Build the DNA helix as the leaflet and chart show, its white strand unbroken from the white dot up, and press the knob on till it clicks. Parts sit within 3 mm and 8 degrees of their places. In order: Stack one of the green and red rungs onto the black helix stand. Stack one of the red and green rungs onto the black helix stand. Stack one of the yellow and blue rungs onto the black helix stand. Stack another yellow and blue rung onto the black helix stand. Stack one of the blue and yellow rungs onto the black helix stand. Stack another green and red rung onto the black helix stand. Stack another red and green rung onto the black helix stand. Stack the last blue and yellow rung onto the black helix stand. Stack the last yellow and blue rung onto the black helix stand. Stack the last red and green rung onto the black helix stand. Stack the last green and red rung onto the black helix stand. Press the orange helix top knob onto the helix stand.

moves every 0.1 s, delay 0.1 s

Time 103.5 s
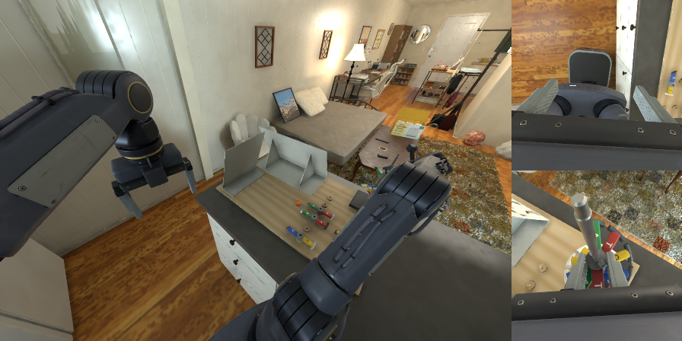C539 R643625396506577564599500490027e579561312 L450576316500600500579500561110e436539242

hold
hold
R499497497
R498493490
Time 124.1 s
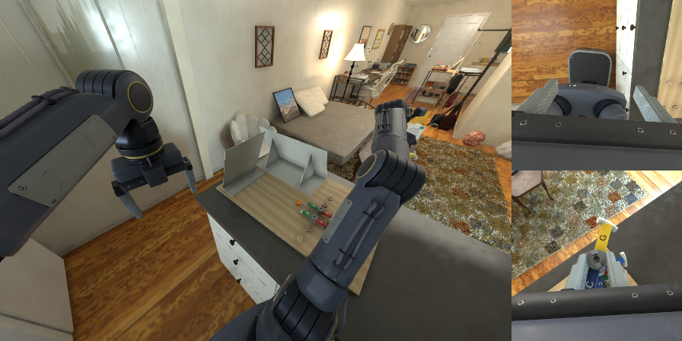C539 R644593395562577516526499403026e569558318 L450576316500600500579500561110e436539242

hold
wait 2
R500501498
R500503498
R500503499
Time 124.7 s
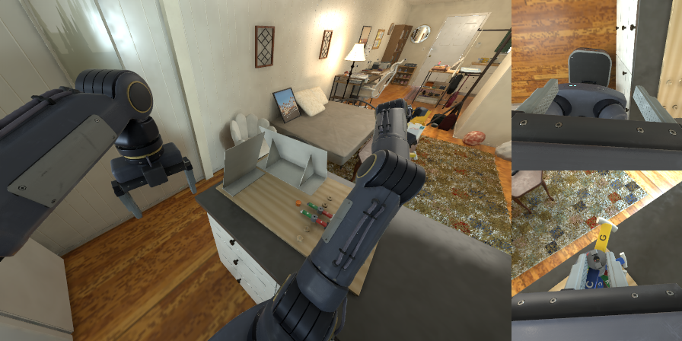C539 R644593395562577516526500403026e569558318 L450576316500600500579500561110e436539242

R500504499
R500506499
hold
R500499499500500500500
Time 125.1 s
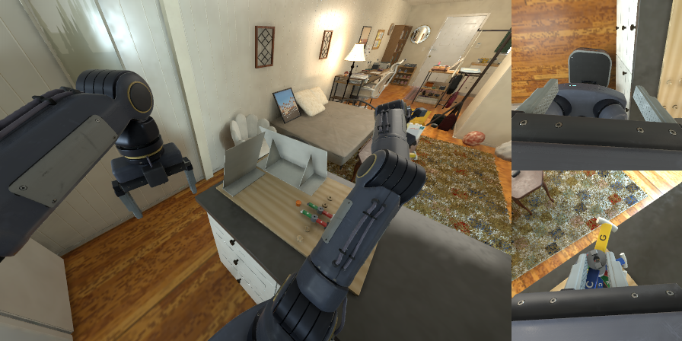C539 R644593396563576517526500403026e569557318 L450576316500600500579500561110e436539242

R500499499500500501500
hold
hold
hold
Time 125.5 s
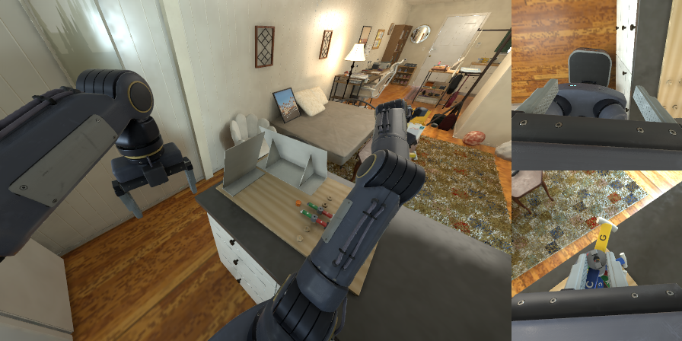C539 R644593396562577516526500403026e569558318 L450576316500600500579500561110e436539242

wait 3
R500497498
R499497499
R497497499
hold
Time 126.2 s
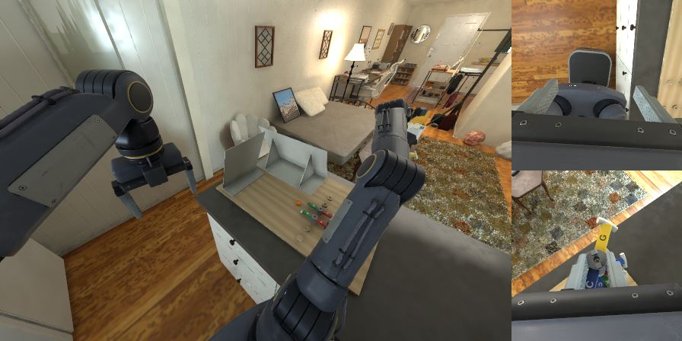C539 R644593396562577516526500403026e569557318 L450576316500600500579500561110e436539242

hold
R499500499
R499502499
R499503499
R499503499
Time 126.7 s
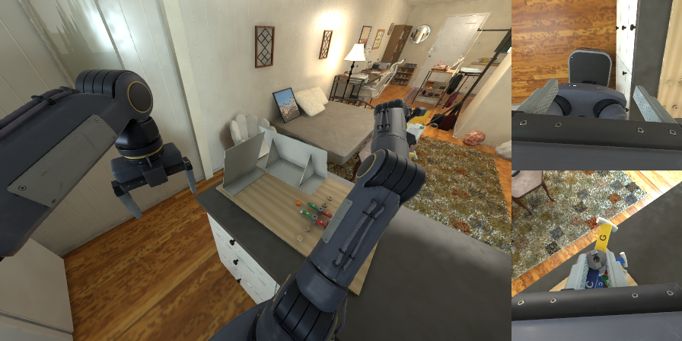C539 R644593396562576516526500403026e569557318 L450576316500600500579500561110e436539242

R499505499
R499506499
hold
R499499499
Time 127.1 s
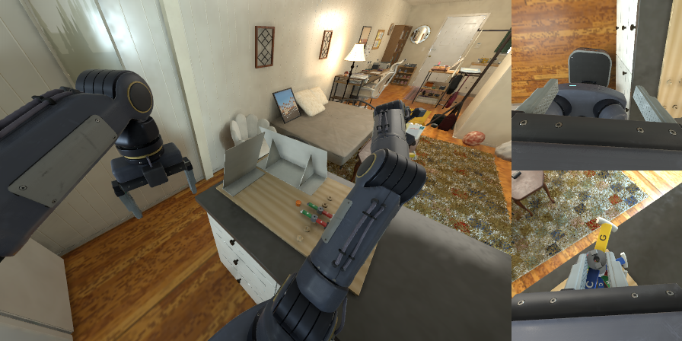C539 R644593396563575517526500403026e569557318 L450576316500600500579500561110e436539242

hold
hold
hold
hold
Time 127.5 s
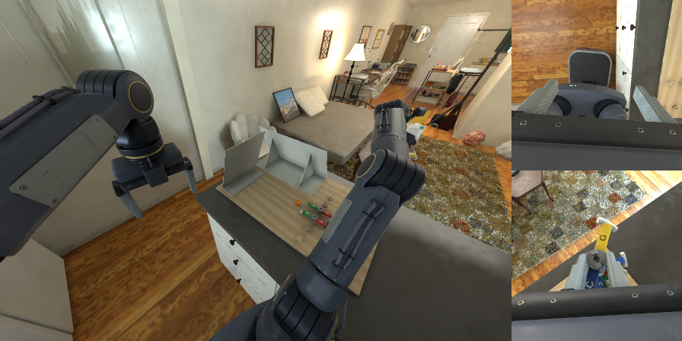C539 R644593396562576516526500403026e569557318 L450576316500600500579500561110e436539242

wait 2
R499498499
R500497498
R501497498
hold
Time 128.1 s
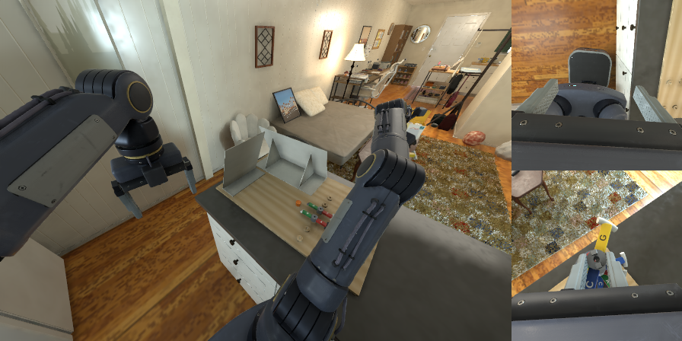C539 R644593395562577517526500403026e569557318 L450576316500600500579500561110e436539242

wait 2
R500501499
R500503499
R500504499
R500504499
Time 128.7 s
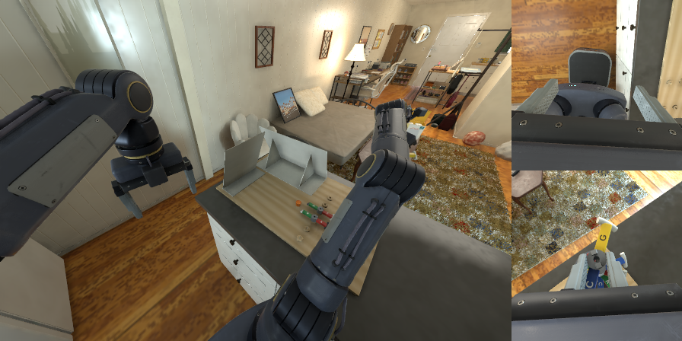C539 R644593396562576516526500403026e569557318 L450576316500600500579500561110e436539242

R500506499
R500507499
hold
hold
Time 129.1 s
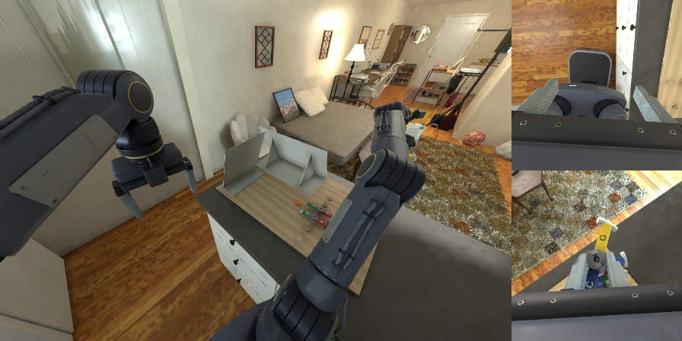C539 R644595396562577516526499403026e569557318 L450576316500600500579500561110e436539242

R500498499
hold
R500500499500501500500
R500503499500505500500
R500507499500509500500
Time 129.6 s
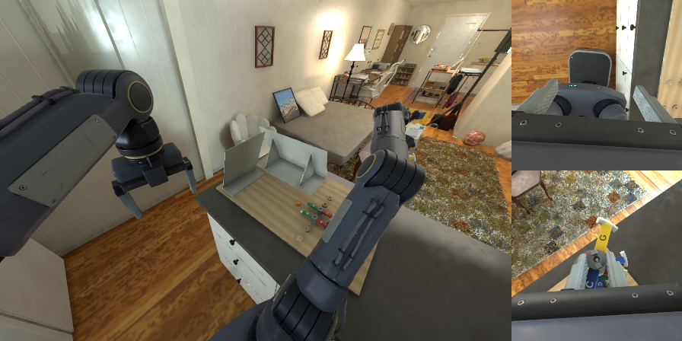C539 R644596395562577515524499403026e569558318 L450576316500600500579500561110e436539242

R500510499501512500500
R500512499501514500500
R500513499501515500500
R500513499500513499500
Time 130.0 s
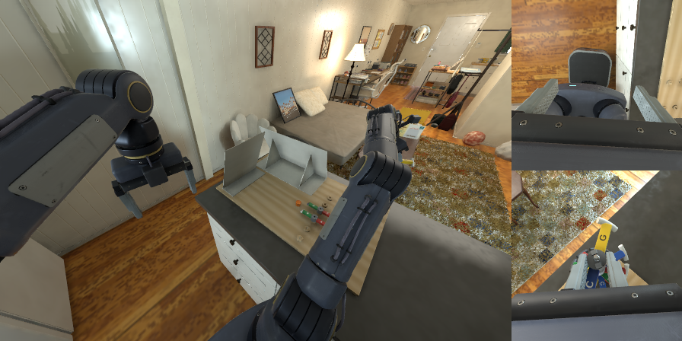C539 R644600395564577503506499400026e569562324 L450576316500600500579500561110e436539242

R500514499500510499500
R500514499501506500500
R500514499
R500513499
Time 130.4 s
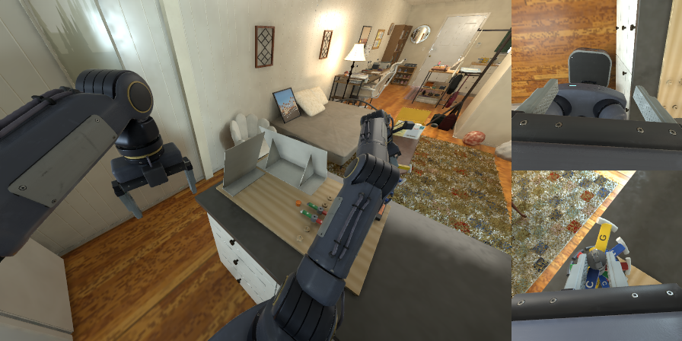C539 R644607395564577495493500400026e570567329 L450576316500600500579500561110e436539242

R500509499500500500500
R500506499
R500505499
R500503499
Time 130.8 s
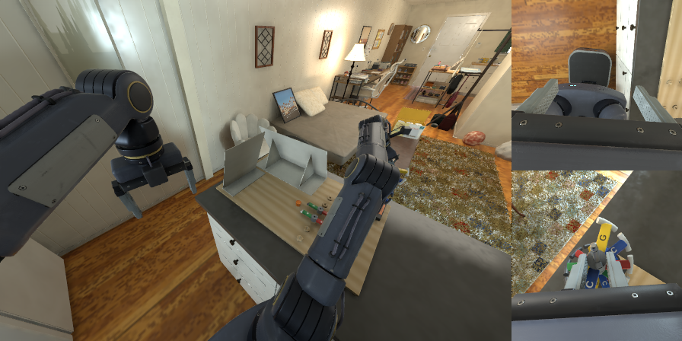C539 R644611395564577495492499400026e570567329 L450576316500600500579500561110e436539242

hold
hold
R500500499500500500518
hold
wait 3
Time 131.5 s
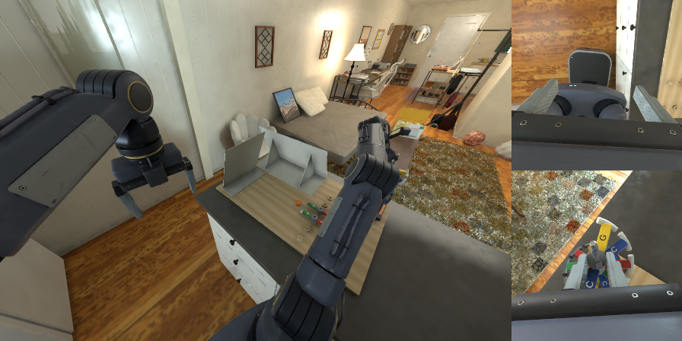C539 R644612395564577495492499400030e570567329 L450576316500600500579500561110e436539242

hold
R498497498
R491492499
R482487500
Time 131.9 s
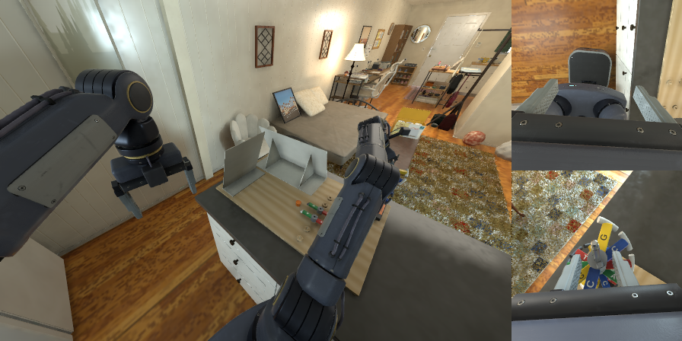C539 R643611395564577495492499400044e570567329 L450576316500600500579500561110e436539242

R470484500
R459486500500501500500
R451498498500503500500
R447514496500504500500e487486493
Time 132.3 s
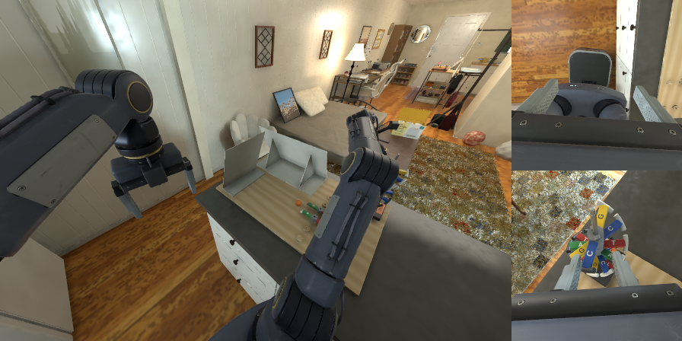C539 R629606396564577494492500400044e564561326 L450576316500600500579500561110e436539242

R449526493500506500500
R451533491500508501500
R454537489500511501500
R455540488500513500500
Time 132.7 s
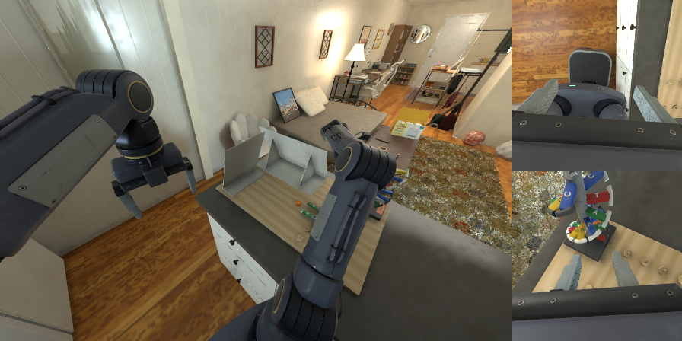C539 R607618393563577488482500402044e559556324 L450576316500600500579500561110e436539242

R458542488500514500500
R460544488500516501500
R462547488500519501500e497521524
R465547489500520500500
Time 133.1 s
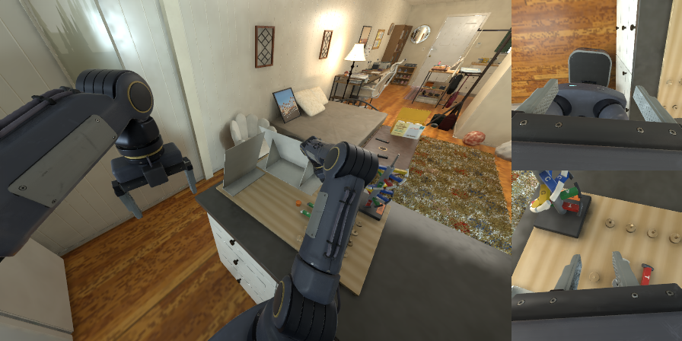C539 R590637389559577474460499408044e555559330 L450576316500600500579500561110e436539242

R471542491500519500500
R476534493500516500500
R483524495501512500500
R490515497501508500500
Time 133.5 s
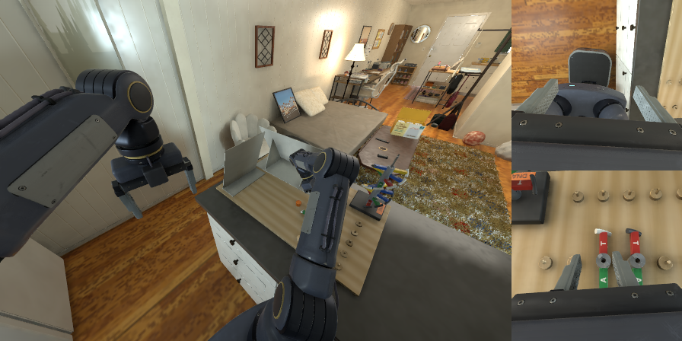C539 R578654385551576460438500422044e553569340 L450576316500600500579500561110e436539241

R496507498500504501500
hold
hold
hold
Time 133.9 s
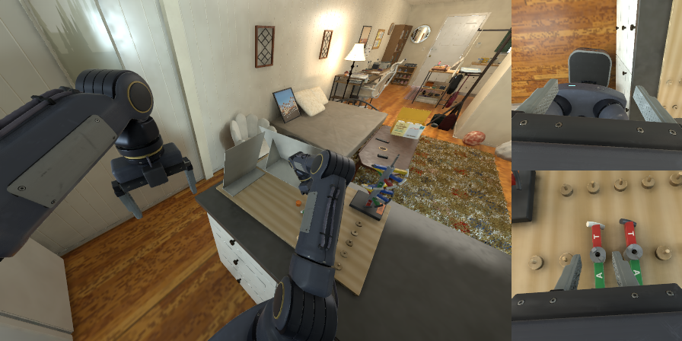C539 R576657385548577457434499425044e553572343 L450576316500600500579500561110e436539241

R503508495501500500500
R506517491501500499500
R506519491
R504516495
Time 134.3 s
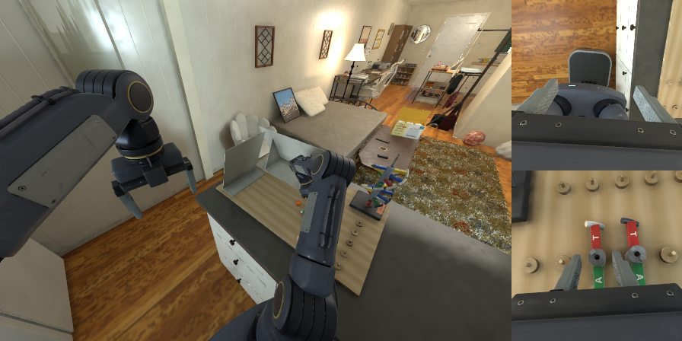C539 R578662383548576457434500425044e554573343 L450576316500600500579500561110e436539242

R501511498e505507503
R500507498501500500460
R500503498501500500460
R500500499500500500460
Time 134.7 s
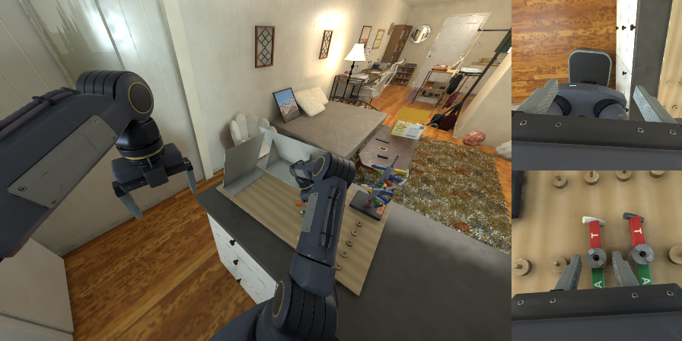C539 R579667382548577458434501425044e555576344 L450576316500600500579500561110e436539241

hold
hold
R499499498500500500467
hold
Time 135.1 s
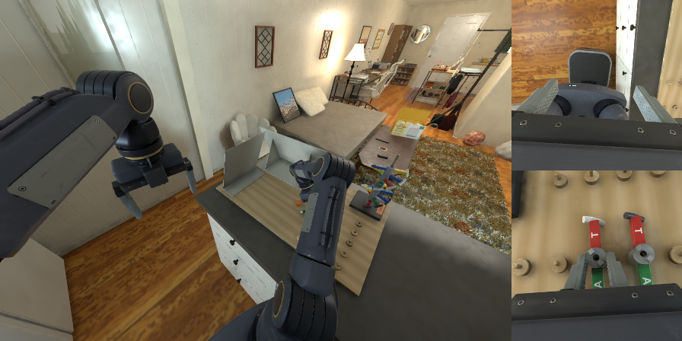C539 R579667383548576457434501425027e555576344 L450576316500600500579500561110e436539241

hold
R500498499
R500493499
R500486499
R500476499500498500500
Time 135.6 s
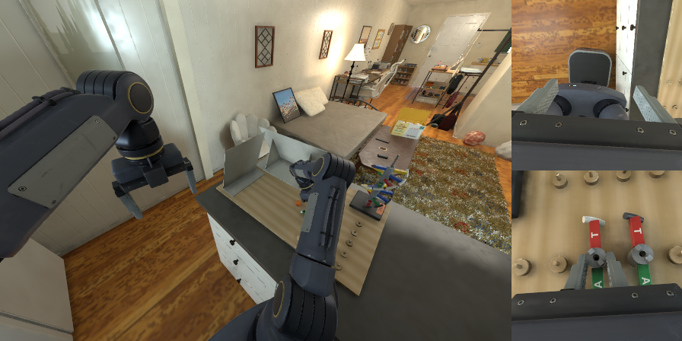C539 R579667383548576457434500425027e555575344 L450576316500600500579500561110e436539241

R502466499500495500500
R508454500500488500500
R514445502500481500500
R518444503500480500500e503470469
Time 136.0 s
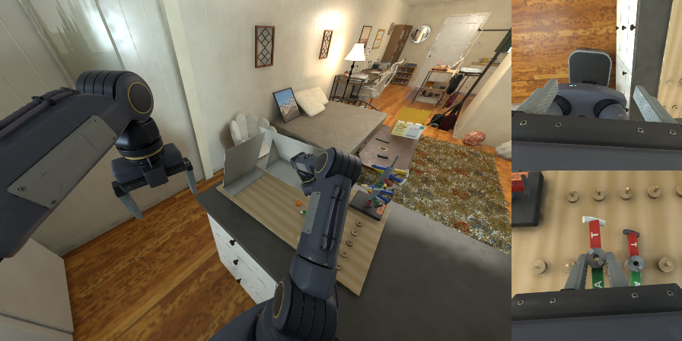C539 R580653383552577462441500419027e554567338 L450576316500600500579500561110e436539241

R521443504500481500500e504475470
R524445504500485500500
R525446505500487500500
R527447505500489499500
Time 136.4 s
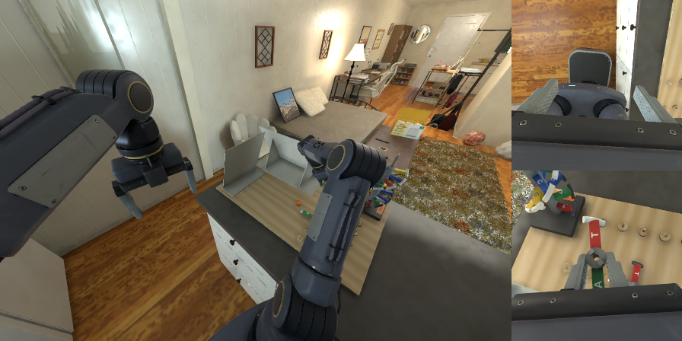C539 R589629385560577478465500406027e555555325 L450576316500600500579500561110e436539242

R530448504500490499500
R533450504500490500500
R535452505500491500500
R538454506500491499500
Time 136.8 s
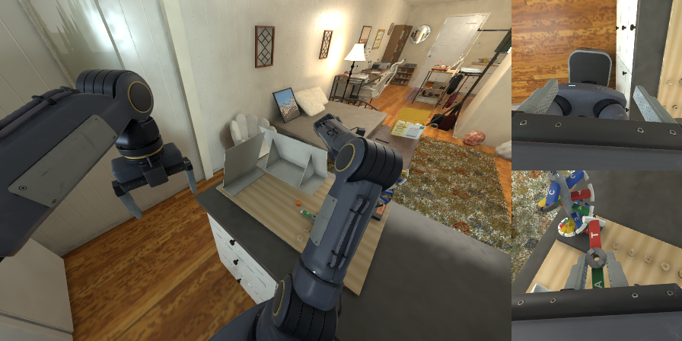C539 R602607388562577488481500402027e556550318 L450576316500600500579500561110e436539242

R540458506500491499500
R545462506500489499500
R548469506500488500500
R552478506501486500500
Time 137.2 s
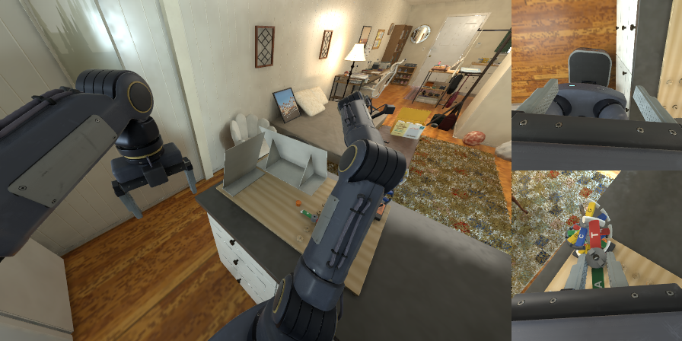C539 R619589392564577497495500400027e558552319 L450576316500600500579500561110e436539242

R552489506501485499500e523519508
R542503504500486499500e522514501
R529514502500488499500e515506495
R513514501501493499500
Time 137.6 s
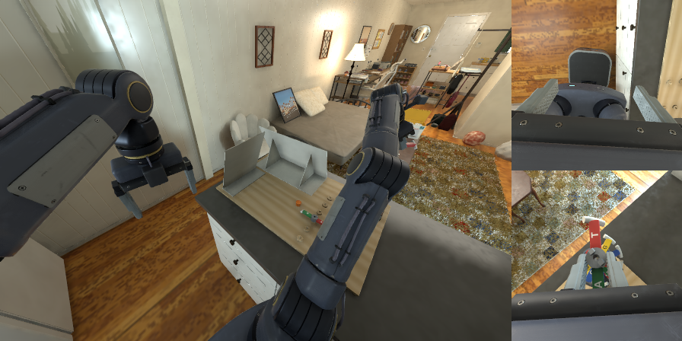C539 R640584395563577510515500401027e567559322 L450576316500600500579500561110e436539242

R503510499
R499505498500499500500
hold
hold
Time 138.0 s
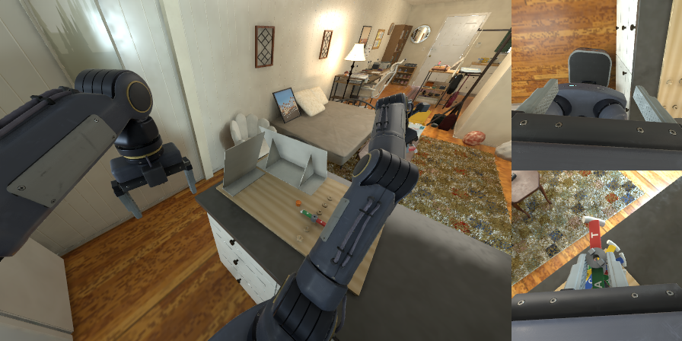C539 R644589395563577514522500402027e568558320 L450576316500600500579500561110e436539242

hold
hold
R499500498
R499501498
R499502498
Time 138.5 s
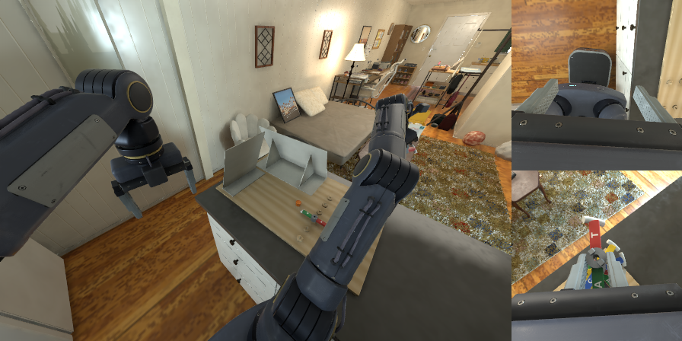C539 R644590395563577514522500402027e568558320 L450576316500600500579500561110e436539242

R499503498
R500504499
R500505498
R500506498
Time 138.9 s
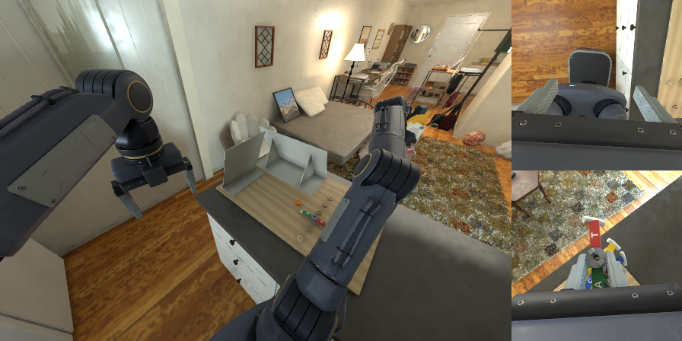C539 R644592395563577514522500402027e568558319 L450576316500600500579500561110e436539242

R499504498
R499504498
R500505498
R500505498
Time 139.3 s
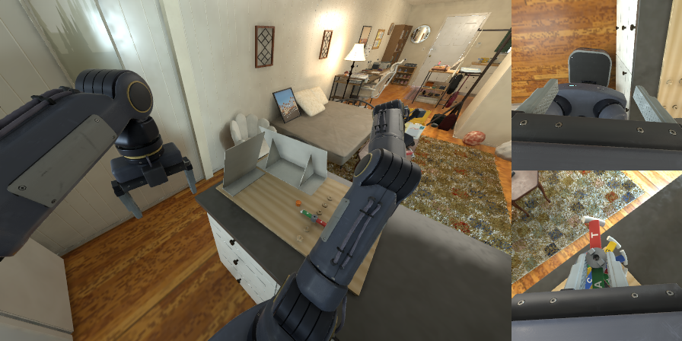C539 R643594395563577514522500402027e568557319 L450576316500600500579500561110e436539242

R500506498
hold
R500499499500500500500
R500499499499500501500
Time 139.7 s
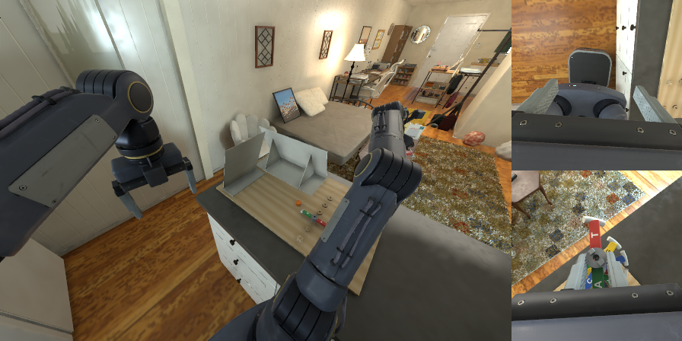C539 R644594396564576515522501402027e568557319 L450576316500600500579500561110e436539242

hold
hold
R499499498501500500500
hold
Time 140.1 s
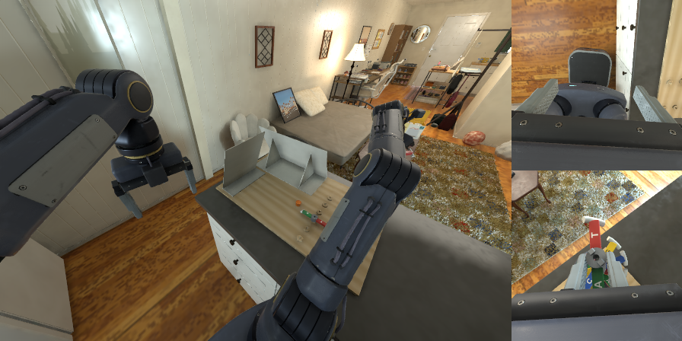C539 R644594395563576514522500402027e568558319 L450576316500600500579500561110e436539242

R499499498500500501500
R500498498
hold
R501497498
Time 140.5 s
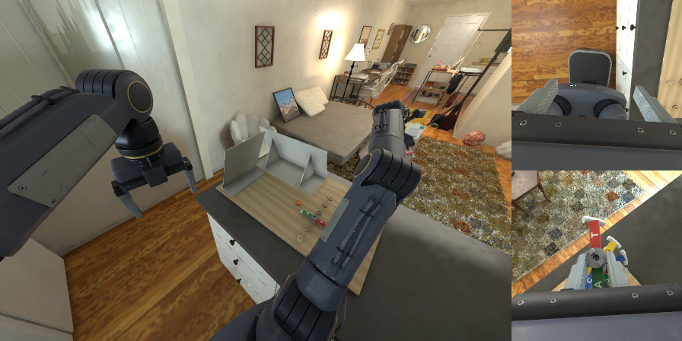C539 R644594395562577514522500402027e568558319 L450576316500600500579500561110e436539242

hold
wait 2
R500500499
R500502499
R500503498
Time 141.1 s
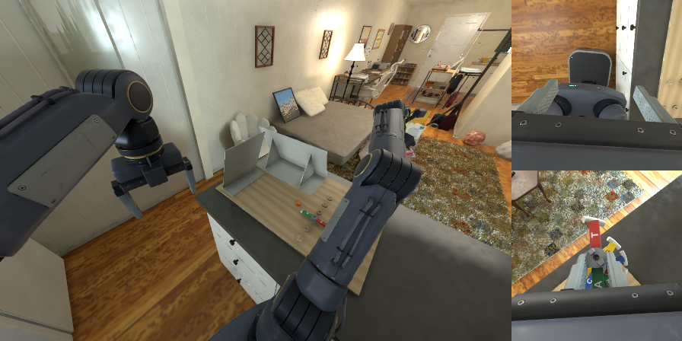C539 R644594395562577514522500402027e568558319 L450576316500600500579500561110e436539242

R499503498
R499505498
R499507498
hold
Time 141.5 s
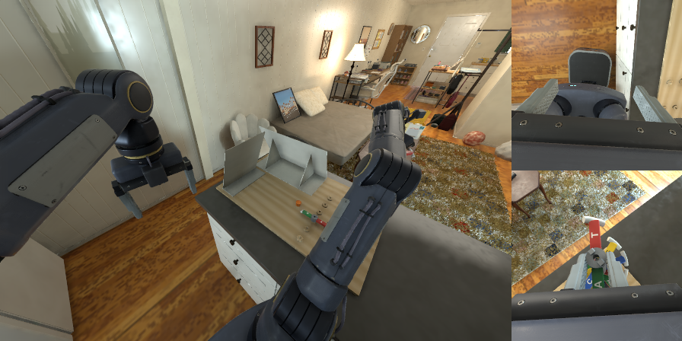C539 R644594396563576515522501402027e568557319 L450576316500600500579500561110e436539242

R500499498500500501500
R500499498499500501500
hold
hold
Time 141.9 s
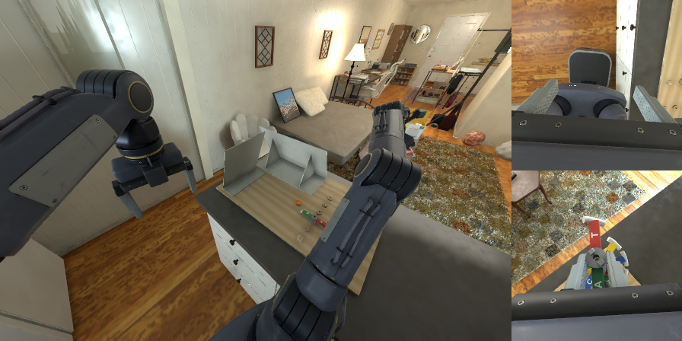C539 R644594395563576515522501402027e568557319 L450576316500600500579500561110e436539242

hold
hold
R499499499500500501500
R499498499
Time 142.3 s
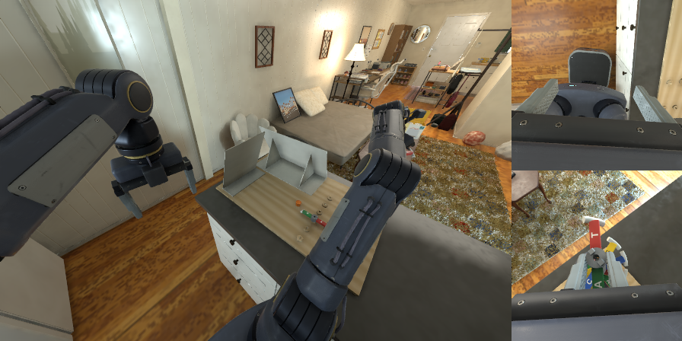C539 R644594395563576514522500402027e568557319 L450576316500600500579500561110e436539242

R499497498
R498496498
R497497498
hold
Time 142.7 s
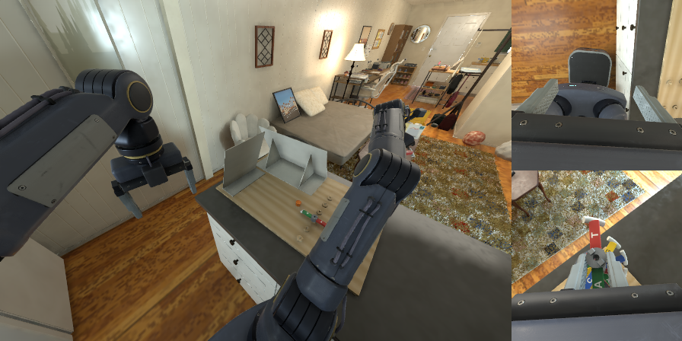C539 R643594395562577514522500402027e568558319 L450576316500600500579500561110e436539242

hold
R499501498
R499503498
R499504498
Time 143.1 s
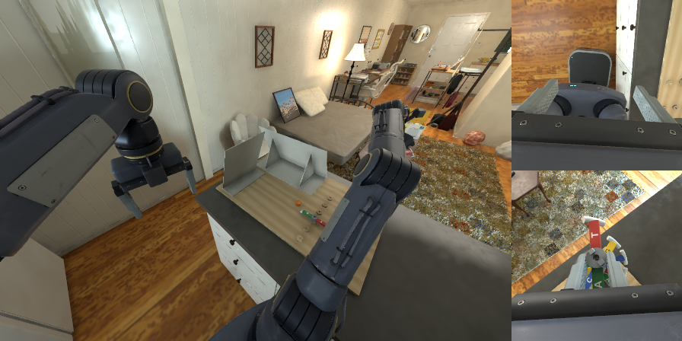C539 R643594395563577514522500402027e568557319 L450576316500600500579500561110e436539242

R499504498
R499506499
hold
R500499499500500500500
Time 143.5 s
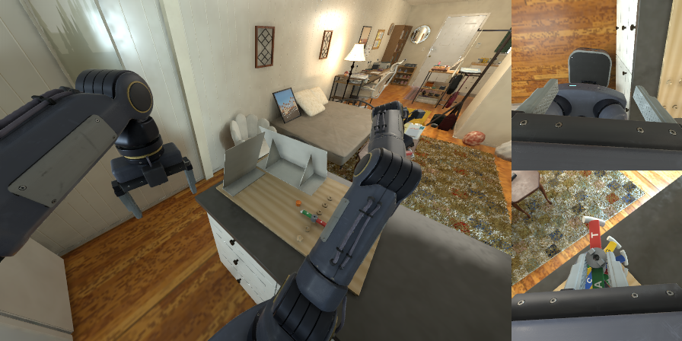C539 R643594395564576515522501402027e568557319 L450576316500600500579500561110e436539242

R500499499500500501500
hold
R499499498
hold
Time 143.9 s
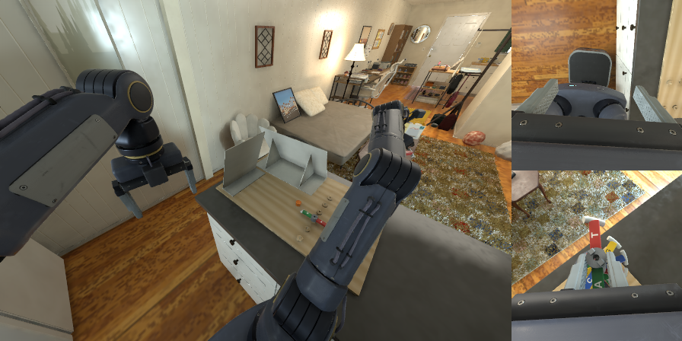C539 R643594395563576515522501402027e568557319 L450576316500600500579500561110e436539242

hold
hold
R499498498499500501500
R499497498
R500497499
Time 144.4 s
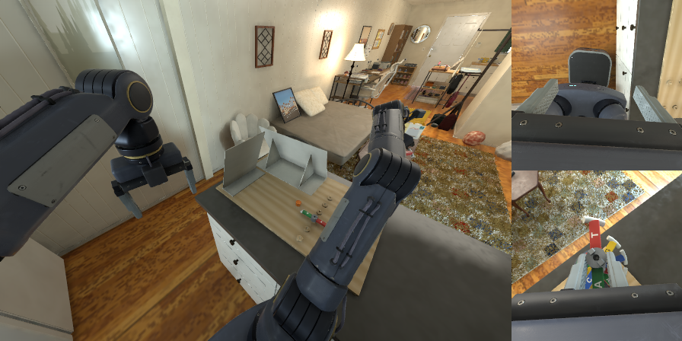C539 R643594395562577514522500402027e568557319 L450576316500600500579500561110e436539242

R501497499
hold
hold
R500501498
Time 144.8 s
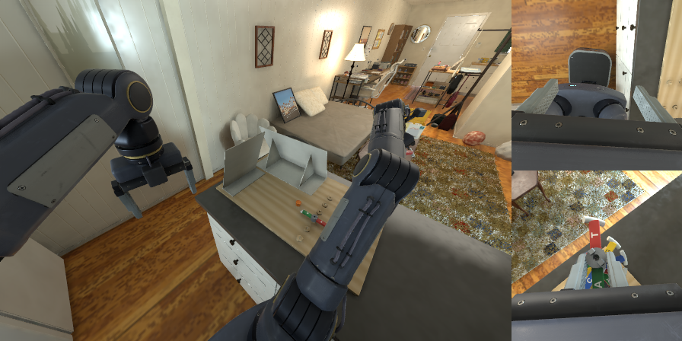C539 R644594395562577514522500402027e568558320 L450576316500600500579500561110e436539242

R500503498
R500503498
R500503498
R500505498
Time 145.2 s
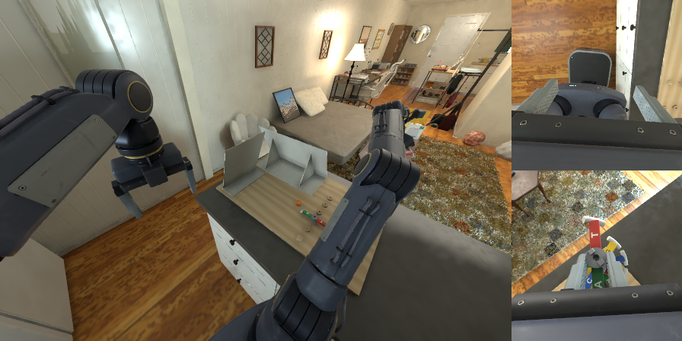C539 R644594395563576514522500402027e568558319 L450576316500600500579500561110e436539242

R500506498
R500502499
hold
hold
R499509499
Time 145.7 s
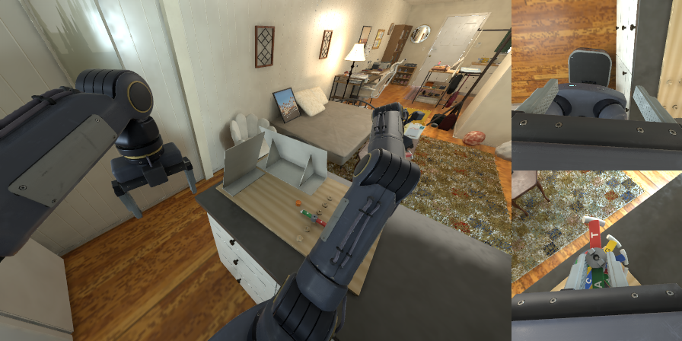C539 R644596395562577514522500402027e568558319 L450576316500600500579500561110e436539242

R499518499
R500519499
R499514499
R499510499
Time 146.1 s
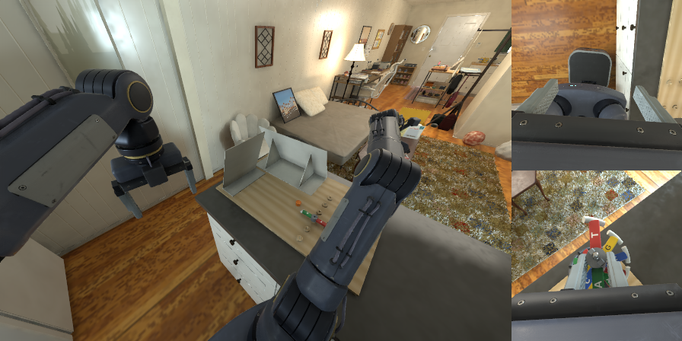C539 R644602395563577514521500402027e568557319 L450576316500600500579500561110e436539242

R500508499
R500506499
R499504499
R499502499
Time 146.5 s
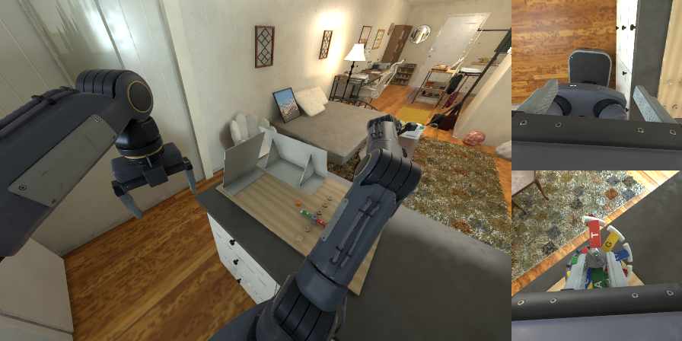C539 R644606395562577514522500402027e568557319 L450576316500600500579500561110e436539242

hold
hold
R500500499500500500517
hold
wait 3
